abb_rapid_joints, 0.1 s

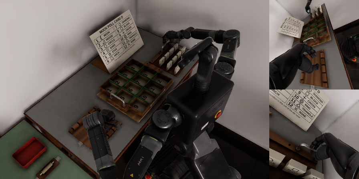R joints 93 69 -108 78 101 -17 -9, 603 -453 67, 29 5 -96, 94 19 29, 7, tips 15 36 124, 25 57 125, 6 58 125, -10 41 59, -21 40 54. L joints 103 113 -89 134 116 -68 -39, 255 347 165, 0 0 -100, -54 84 0, 30, tips 15 -25 124, 24 -70 125, 7 -69 125, -10 -41 66, -22 -39 60. Torso joints 253. Base. Camera -261 634 1150, 48 -42 -77, -66 -75 1
T_ROB_R: MoveAbsJ [92.7,69.0,-107.8,78.3,100.5,-17.2,-8.6], vmax, fine, tool0;
T_ROB_R: g_MoveTo 6.7;
T_ROB_R: Set_thumb [15.1,35.7,124.1];
T_ROB_R: Set_index [24.5,57.0,125.3];
T_ROB_R: Set_middle [5.8,57.7,124.8];
T_ROB_R: Set_ring [-9.8,40.7,58.5];
T_ROB_R: Set_little [-20.9,40.4,53.6];
T_ROB_L: MoveAbsJ [102.5,112.6,-89.2,133.8,115.8,-68.2,-38.7], vmax, fine, tool0;
T_ROB_L: g_MoveTo 29.8;
T_ROB_L: Set_thumb [14.8,-24.6,124.2];
T_ROB_L: Set_index [23.8,-69.6,125.1];
T_ROB_L: Set_middle [6.5,-69.3,125.2];
T_ROB_L: Set_ring [-10.0,-40.5,66.1];
T_ROB_L: Set_little [-21.6,-39.3,59.6];
Set_torso [253.3];
Set_base [0.0,0.0,0.0];

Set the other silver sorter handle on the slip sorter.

T_ROB_R: MoveAbsJ [94.9,69.9,-107.3,79.4,99.0,-19.8,-7.1], vmax, fine, tool0;
T_ROB_R: g_MoveTo 0.0;
T_ROB_R: Set_thumb [17.2,55.5,116.5];
T_ROB_R: Set_index [22.1,46.2,121.3];
T_ROB_R: Set_middle [5.4,49.8,121.0];
T_ROB_R: Set_ring [-10.0,41.0,57.9];
T_ROB_R: Set_little [-21.2,40.8,52.3];
T_ROB_L: g_MoveTo 30.2;
T_ROB_L: Set_thumb [14.9,-23.8,124.3];
T_ROB_L: Set_index [23.8,-69.7,125.1];
T_ROB_L: Set_middle [6.5,-69.4,125.1];
T_ROB_L: Set_ring [-10.1,-40.0,65.4];
T_ROB_L: Set_little [-21.4,-39.4,59.7];
Set_base [-0.1,-0.2,0.0];
